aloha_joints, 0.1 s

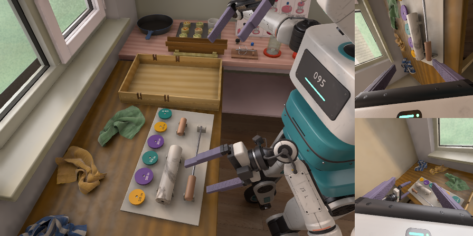R joints 85 65 -21 138 -79 85 69, 363 -156 472, 68 54 -50, 35 -83 -43, 128. L joints 26 29 -56 136 -9 -88 134, 478 89 146, 85 -12 -51, -47 25 -85, 128. Torso joints 389. Base. Camera 582 450 808, -8 -68 -73, -99 14 -3
[0.447, 0.514, -0.971, 2.368, -0.165, -1.532, 2.346, 1.00, 1.487, 1.133, -0.374, 2.411, -1.381, 1.491, 1.212, 1.00, 0.389, 0.000, 0.000, 0.000]

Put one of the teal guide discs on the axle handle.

[0.456, 0.511, -0.998, 2.368, -0.150, -1.587, 2.389, 1.00, 1.485, 1.134, -0.374, 2.411, -1.382, 1.490, 1.212, 1.00, 0.389, 0.000, 0.000, 0.000]
